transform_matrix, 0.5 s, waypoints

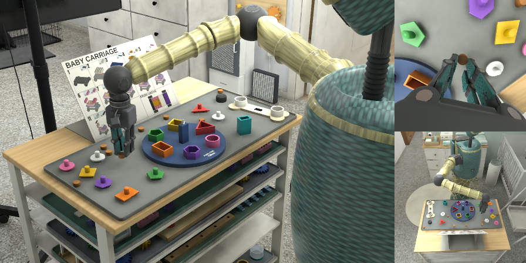R 777 -114 71, 0 1 -100, 100 3 0, 21. Base. Camera -18 1060 871, 37 -80 -47, -91 -41 -2
matrix: -0.034 0.999 0.002 0.777 0.999 0.034 0.007 -0.114 0.007 0.002 -1.000 0.071; gripper: 0.021
base: 0.000 0.000 0.000

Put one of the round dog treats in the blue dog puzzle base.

matrix: -0.034 0.999 -0.002 0.710 0.999 0.034 0.008 -0.197 0.009 -0.002 -1.000 0.094; gripper: 0.018
